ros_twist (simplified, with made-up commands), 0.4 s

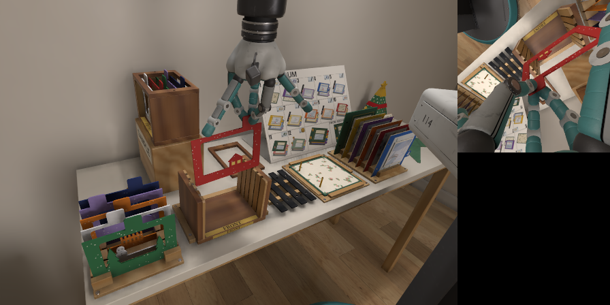R 452 -107 274, 0 -7 -100, 62 -78 5, 2, tips 0 -5 145, 113 -37 129, 7 9 146, -6 9 146, -113 -37 129. Camera 422 385 486, 12 -85 -52, -98 -17 5

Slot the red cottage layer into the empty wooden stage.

twist: {linear: {x: 0.004, y: 0.002, z: -0.038}, angular: {x: 0.03, y: -0.03, z: 0.00}}
gripper: {position: 0.000}
thumb: {thumb_x: 0.000, thumb_y: 0.000, thumb_z: 0.000}
index: {index_x: 0.000, index_y: 0.000, index_z: 0.000}
middle: {middle_x: 0.000, middle_y: 0.000, middle_z: 0.000}
ring: {ring_x: 0.000, ring_y: 0.000, ring_z: 0.000}
little: {little_x: 0.000, little_y: 0.000, little_z: 0.000}
